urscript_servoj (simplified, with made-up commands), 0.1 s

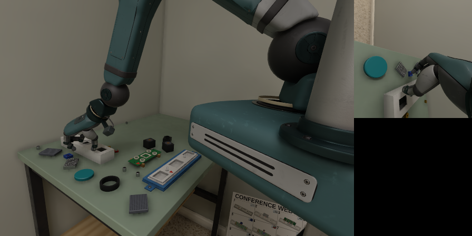R joints -38 48 115 -26 -36, 501 329 862, 37 -16 -91, 41 91 0, 29, tips 15 16 124, 15 77 126, 6 43 74. Torso joints 701. Base. Camera -107 387 1133, 79 -55 -26, -55 -83 8
servoj([-0.6552, 0.8296, 2.0121, -0.4560, -0.6368])
rq_move(179)
set_thumb([0.015, 0.016, 0.124])
set_index([0.015, 0.077, 0.126])
set_middle([0.006, 0.043, 0.074])
set_torso([0.701])
set_base([0.000, 0.000, 0.0000])

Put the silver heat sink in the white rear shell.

servoj([-0.6964, 0.9148, 1.9236, -0.4858, -0.7118])
rq_move(178)
set_base([0.000, 0.000, -0.0004])
